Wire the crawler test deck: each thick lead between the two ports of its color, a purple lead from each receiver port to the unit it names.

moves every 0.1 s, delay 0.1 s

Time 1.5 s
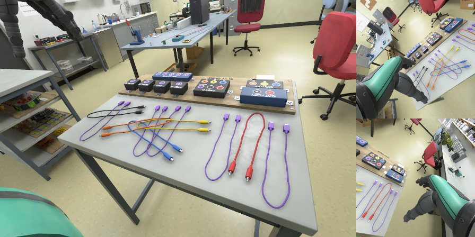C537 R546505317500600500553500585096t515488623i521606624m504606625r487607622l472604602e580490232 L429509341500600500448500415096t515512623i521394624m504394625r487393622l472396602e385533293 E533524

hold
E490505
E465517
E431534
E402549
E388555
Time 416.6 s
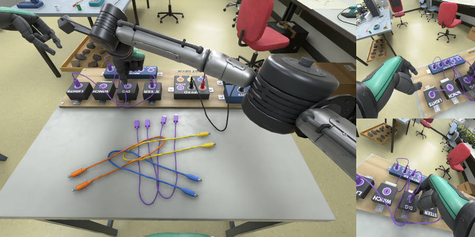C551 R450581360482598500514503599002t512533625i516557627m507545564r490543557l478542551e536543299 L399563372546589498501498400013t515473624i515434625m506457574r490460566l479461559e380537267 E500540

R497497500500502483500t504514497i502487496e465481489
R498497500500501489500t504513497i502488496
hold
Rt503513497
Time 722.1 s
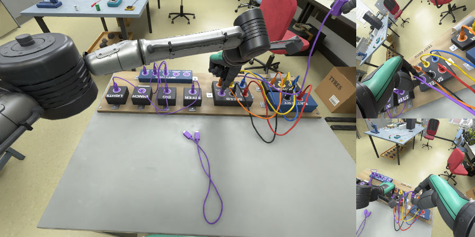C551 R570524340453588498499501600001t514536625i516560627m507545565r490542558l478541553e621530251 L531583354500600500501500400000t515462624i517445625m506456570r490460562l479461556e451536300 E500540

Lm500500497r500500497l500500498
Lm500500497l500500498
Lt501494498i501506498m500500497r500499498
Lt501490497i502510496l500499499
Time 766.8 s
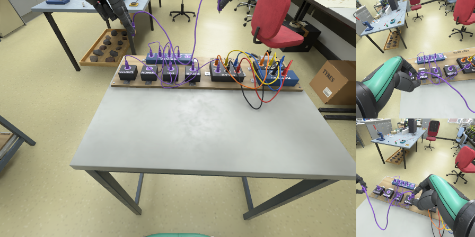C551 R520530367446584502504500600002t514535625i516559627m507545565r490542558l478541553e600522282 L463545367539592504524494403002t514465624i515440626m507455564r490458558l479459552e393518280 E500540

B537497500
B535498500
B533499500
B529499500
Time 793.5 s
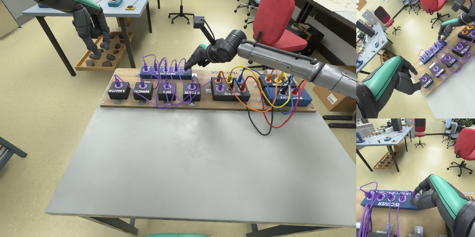C551 R502588390439578516525499597001t515536625i516559626m506544566r490542558l478541553e583546294 L446553352508600496476498403013t515473624i515433625m507457574r490460566l478461559e382518267 E500540

R502506503496486499500m500500498l500501499
R503506502494491500500
R503506501493502500500
R501505499494510499500
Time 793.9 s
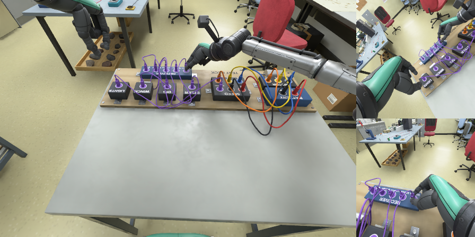C551 R503588390437578505510502599001t515536624i516559626m506545563r490543557l478542551e582544294 L446553352508600496476498403013t515473624i515433625m507457574r490460566l478461559e382518267 E500540

R500505498496514499500
R499505498499511499500e500495501
R498505499502501499500e501498500
R498505500504493499500e502501499
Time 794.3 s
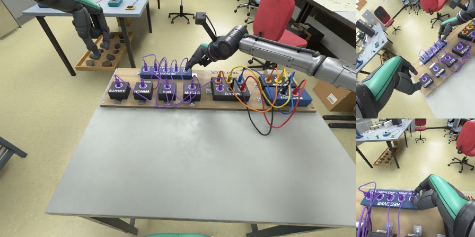C551 R503588390439578511525506597001t515536624i516559626m506545563r490543557l478542551e582542295 L446552352508600496476498403013t515473624i515433625m507457574r490460566l478461559e382518267 E500540

R499506500502493500500
Rt499514496i503485495r500501499
hold
hold
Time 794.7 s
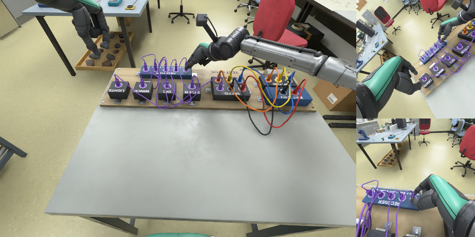C551 R503588390438578509518502598001t515536624i516559626m506545563r490543556l478542551e582542294 L446552352508600496476498403013t515473624i515433625m507457574r490460566l478461559e382518267 E500540

hold
hold
R500506499504497499500 L500500501
R499506498509494499500
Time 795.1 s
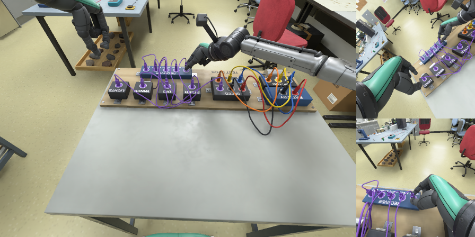C551 R503588390438578509518503598001t515536625i517559626m506545563r490544556l478542551e582542294 L446552352508600496476498403013t515473624i515433625m507457574r490460566l478461559e382518267 E500540

R500506497511491499500
R500506498510489498500
R501507500506490498500
R502506501502494499500
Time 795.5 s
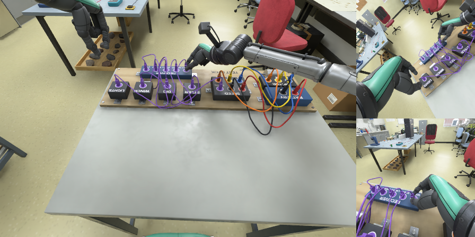C551 R503588389437577513507489599001t514536625i517559626m506545563r490544556l478542551e585544293 L446552352508600496476498403013t515473624i515433625m507457574r490460566l478461559e382518267 E500540

R502506501497500500500
R502506501494506500500
R501506501492508500500
R500506502491508500500e493495504
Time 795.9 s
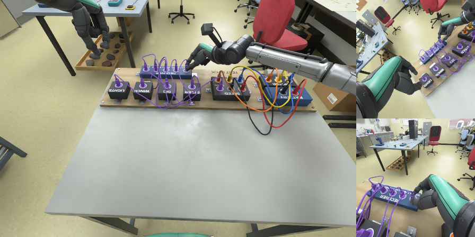C551 R503588389437577511505490599001t514536625i517559626m506545563r490544556l478542551e585544293 L446552352508600496476498403013t515473624i515433625m507457574r490460566l478461559e382518267 E500540

R500506503491502499500
R499506503492497499500
hold
hold
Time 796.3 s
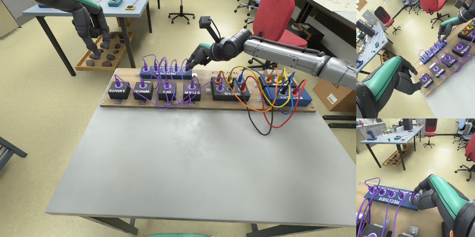C551 R503588390437578505509501600001t514536625i517559626m506545563r490544556l478542551e582542295 L446552352508600496476498403013t515473624i515433625m507457574r490460566l478461559e382518267 E500540

R499506500499499499500
hold
hold
hold
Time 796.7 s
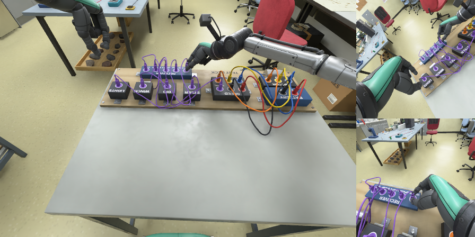C551 R503588390437578503508502600001t514536625i517559626m506545563r490544556l478542551e581542295 L446552352508600496476498403013t515473624i515433625m507457574r490460566l478461559e382518267 E500540

R499506499499502500500
R499506499500503500500
R499506499500504499500
hold
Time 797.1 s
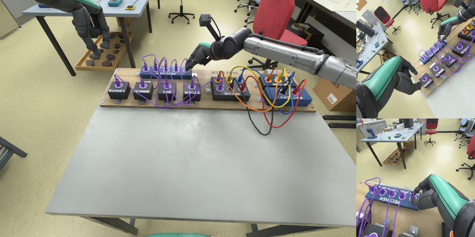C551 R503588390437578504509503600001t514536625i517559626m506545563r490544556l478542551e582542295 L446552352508600496476498403013t515473624i515433625m507457574r490460566l478461559e382518267 E500540

R499506500499500499500
R499507500499497500500
R499507499499501500500e499498501
R499507499499506500500e500495500
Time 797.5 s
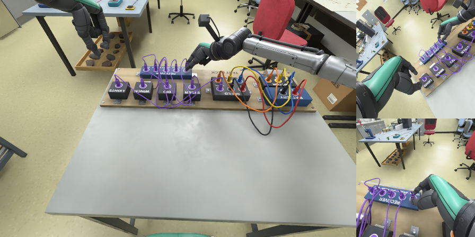C551 R503588390437578505510502599001t514536625i517559626m506545563r490544556l478542551e582542295 L446552352508600496476498403013t515473624i515433625m507457574r490460566l478461559e382518267 E500540

R500508499499502499500
R500508500499495499500
R500508501499496499500
R499509500499501499500t501514495
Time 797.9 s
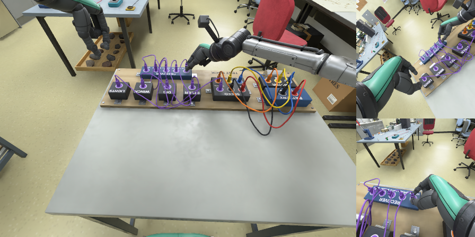C551 R503588390437578506512502599001t514536625i517559626m506545563r490544556l478542551e582541295 L446552352508600496476498403013t515473624i515433625m507457574r490460566l478461559e382518268 E500540

hold
hold
hold
R501508500
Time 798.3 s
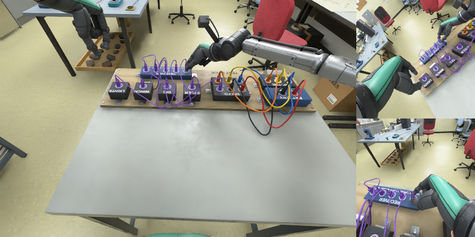C551 R503588390437578506513502599001t515536624i517559626m506545563r490544556l478542551e582541295 L446552352508600496476498403013t515473624i515433625m507457574r490460566l478461559e382518268 E500540

R501508500499501499500
R501508500499502499500
R501508499499503499500
R500508499499504499500
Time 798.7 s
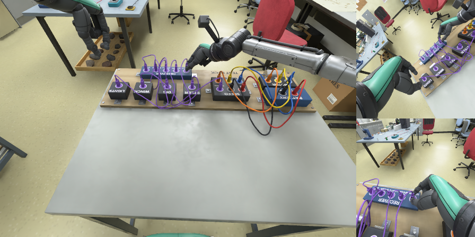C551 R503589390437578507513502599001t515536624i517559626m506545563r490544556l478542551e582541295 L446552352508600496476498403013t515473624i515433625m507457574r490460566l478461559e382518267 E500540

hold
R497508500499499499500
R497508500499496499500
R498508500499498499500
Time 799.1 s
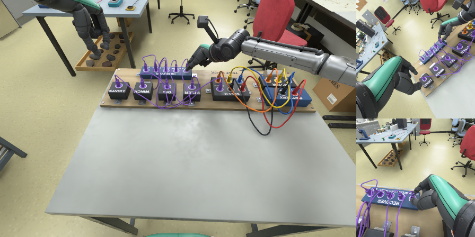C551 R503589390438578509517502599001t515536624i517559626m506545563r490544556l478542551e582540295 L446552352508600496476498403013t515473624i515433625m507457574r490460566l478461559e382518268 E500540

R500508499499503499500e500497500
R500508499499502500500
R500508500500499500500
R500508500
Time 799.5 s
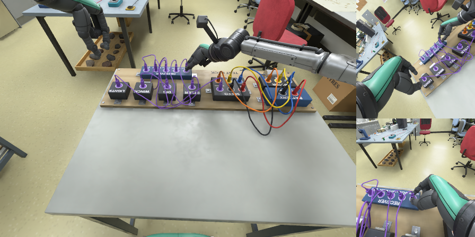C551 R503589390438578509517502598001t515536624i517559626m506545563r490544556l478542551e582539295 L446552352508600496476498403013t515473624i515433625m507457574r490460566l478461559e382518267 E500540

hold
hold
R500508500499499499500
R501508500499498499500
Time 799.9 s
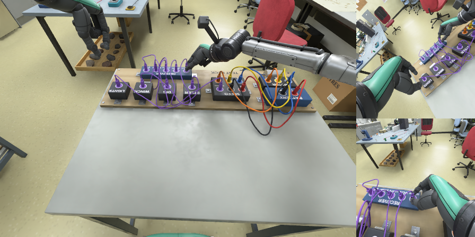C551 R503589390437577508515502599001t515536624i517559626m506545563r490544556l478542551e582540295 L446552352508600496476498403013t515473624i515433625m507457574r490460566l478461559e382518267 E500540

R501509499499500499500
R501509499499503499500
R499509499499501499500
R498509500499497499500
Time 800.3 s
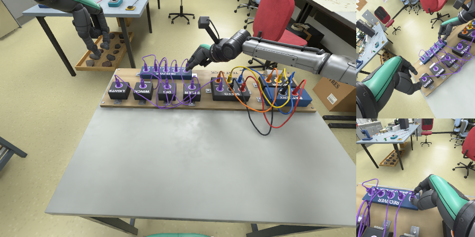C551 R504589390437577509516502599001t515536624i517559626m506545563r490544556l478542551e582540295 L446552352508600496476498403013t515473624i515433625m507457574r490460566l478461559e382518267 E500540

R498508500499499499500
R498508499499502499500
R499509499e498497501
R500509500499500499500
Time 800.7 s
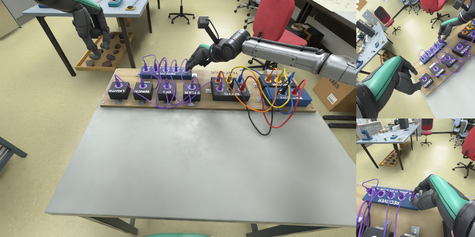C551 R503589390437578509516502599001t515536624i517559626m506545563r490544556l478542551e582540295 L446552352508600496476498403013t515473624i515433625m507457574r490460566l478461559e382518267 E500540

hold
hold
hold
R500506500t500510497i501489497
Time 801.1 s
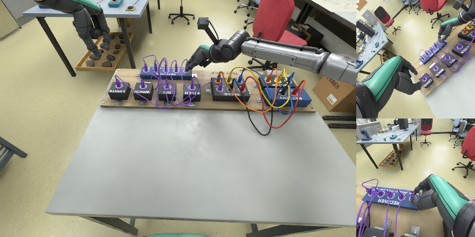C551 R503589391438578509516501599001t515536624i517559626m506545563r490544556l478542551e582539295 L446553352508600496476498403013t515473624i515433625m507457574r490460566l478461559e382518268 E500540

R500504500498499499500t500503499i500496499
R500502500498497499500t500499500i500501500
R499501501499494499500t500499500
R500500501500492500500t500498500i500502500
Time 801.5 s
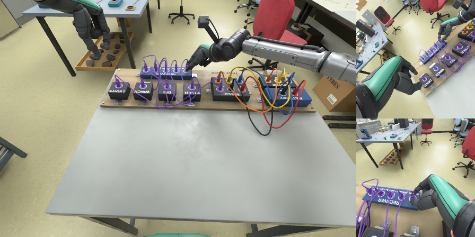C551 R504589390438578507514503599003t515535624i517560627m506545563r490544556l478542551e582539295 L446553352508600496476498403013t515473624i515433625m507457574r490460566l478461559e382518267 E500540

R499498501500491499500t500498500i500502500
R498496500500493493500t500495500i499505499m500500502r500499501l500499501
R496494500500495486500t500496500i499503499r500500503l500500503
R495493500500497481500t500498500m500499507r500499504l500499504
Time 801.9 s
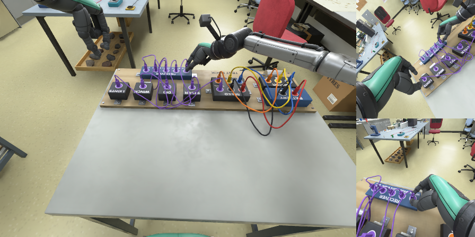C551 R503589390440580500504503600007t515532625i517563627m506545563r490543556l478542551e580540295 L446553352508600496476497403013t515473624i515433625m507457574r490460566l478461559e382518267 E500540

R495492501500498480500i499500500m500499504r500496505l501497504e479479509
R495493501500499480500i499499500m500498505r500498506l501498505e477479508
R496493501500499480500m500499504r500500504
R495493501500498480500r500501503
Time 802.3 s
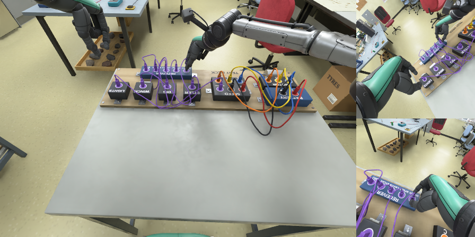C551 R502586390463593499501502600009t515530625i516565626m506543569r490540562l478539556e573532298 L446553352508600495476497403013t515473624i515433625m507457574r490460566l478461559e382518267 E500540

R495494500500498480500r500500502l500500502
R495494500500498480500m500501502
R495495500500498481500r500499501
R497496500500499488500
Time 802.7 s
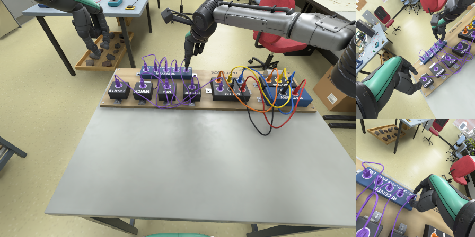C551 R502584390490599498499501600009t515530625i515564626m506543572r490541565l478539560e562527300 L446552352508600496476497403013t515473624i515433625m507457574r490460566l478461559e382518267 E500540

R499498500500500495500
Rm500500501
hold
hold
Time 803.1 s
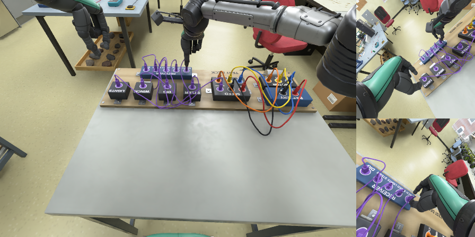C551 R501583391501600499498501600009t515530625i515564626m506543574r490540566l478539560e557526301 L446552352508600495476497403013t515473624i515433625m507457574r490460566l478461559e382518267 E500540

hold
R500500499t500503500i500496500
R501500499t500505500i501493500
R501499499t500505500
Rt500505500i501496500
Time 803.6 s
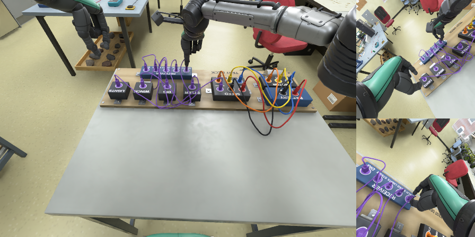C551 R502583390501600499498501600003t515533625i516559626m506543574r490540566l478539560e557526301 L446552352508600495476497403013t515473624i515433625m507457574r490460566l478461559e382518267 E500540

R500501499t500503499i500495499
R500504500t500509497i501490496m500500498r500500498l501500498
R500506500t500501500i499500500m500501500r499500500l501500500
R500506500r500500501
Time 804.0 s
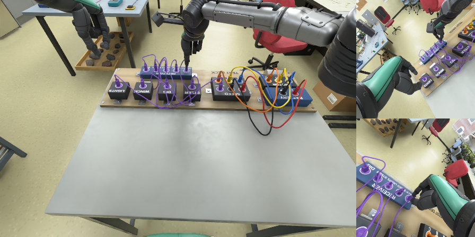C551 R502583390501600499498501600000t515537624i516554625m506543574r490540566l478539559e557526301 L446552352508600495476497403013t515473624i515433625m507457574r490460566l478461559e382518267 E500540

Rt500502499i500497499m500500501r500500501
Rt501509497i502490496m500500497r500501498l500500498
R500504499t501510497i502489496r500500497
Rm500500497r500500497l501500497
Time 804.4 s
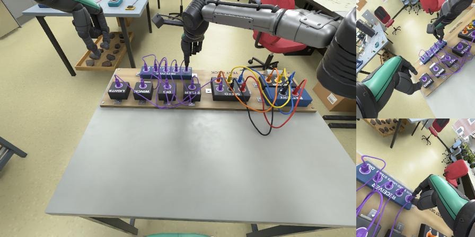C551 R502584391501600499498501600000t515538624i517553625m506544572r490540565l479539559e557527301 L446553352508600496476498403013t515473624i515433625m507457574r490460566l478461559e382518267 E500540

Rt501510496i502490496m500500497r500500497l501501497
Rt501509497m500500497r500500497
Rt500508497i501491497m500500497r500500497l500500498
Rt501512496i502487495m500500497r500500497l500500498
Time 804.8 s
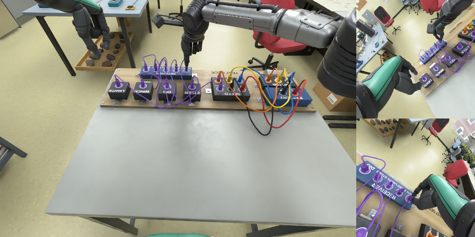C551 R502584391501600499498501600000t516538624i517553625m506544569r490540561l479540555e557527301 L446553352508600496476497403013t515473624i515433625m507457574r490460566l478461559e382518267 E500540

Rt501514495i502485494m500500497l500500498
R500505499t502515495m500500497r500501497l500501498
R500506499m500500497l500501498
R501508499
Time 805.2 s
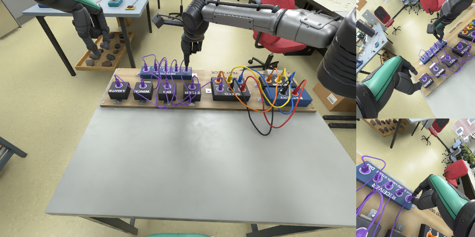C551 R502584391500600499498501600000t515538624i516553625m507544565r490541558l479540553e557527301 L446552352508600496476498403013t515473624i515433625m507457574r490460566l478461559e382518267 E500540

R501510498
R501512498m500501499r499501499l500501499
R500514498
R501514498
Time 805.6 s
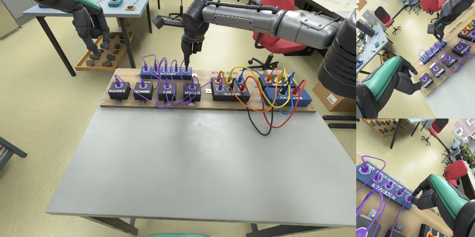C551 R502584391500600500498500600000t515538624i516553625m507545563r490541557l478541551e558527301 L446552352508600496476498403013t515473624i515433625m507457574r490460566l478461559e382518268 E500540

R501514498i503485494r500502499
hold
hold
hold
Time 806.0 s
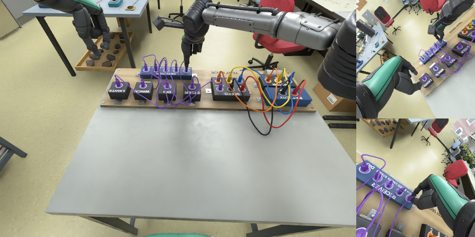C551 R502585391500600500498500600000t517538624i518552625m507545563r490543556l478542551e558527301 L446553352508600496476498403013t515473624i515433625m507457574r490460566l478461559e382518268 E500540

R499512498
R499513498
R499514498e498501500
R499515498
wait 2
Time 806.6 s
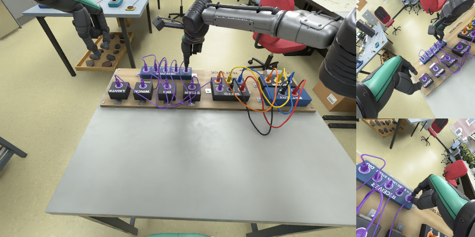C551 R502585391500600501498499600000t517538624i519552625m507545563r490543556l478542551e558526301 L446552352508600496476498403013t515473624i515433625m507457574r490460566l478461559e382518268 E500540

hold
R499516498498502499500
R499516498498505499500
R499516498497507499500
R500516498497508500500
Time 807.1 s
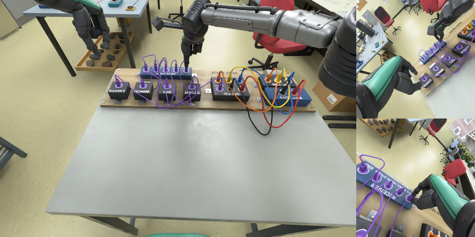C551 R502585391500600501502499600000t517538624i519552625m507545563r490543556l478542551e557526302 L446552352508600496476498403013t515473624i515433625m507457574r490460566l478461559e382518268 E500540

R500517498497508500500
R500517497498507499500
hold
R500518498497502499500
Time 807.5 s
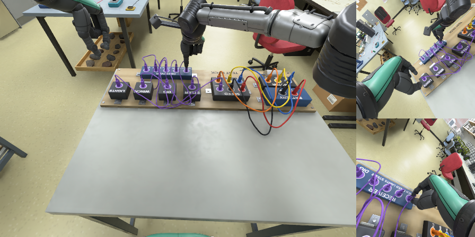C551 R502585391500600501512499599000t516538624i519552625m507545563r490543556l478542551e555526302 L446552352508600496476498403013t515473624i515433625m507457574r490460566l478461559e382518268 E500540

hold
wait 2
R500519497
R500520497
R501521497
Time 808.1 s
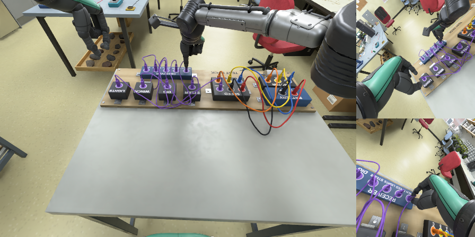C551 R502585391500600501514499599000t516538624i519552625m507545563r490543556l478542551e554526302 L446552352508600496476498403013t515473624i515433625m507457574r490460566l478461559e382518268 E500540

R501522497
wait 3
R500519498
R500515499
R500511499
R500508499
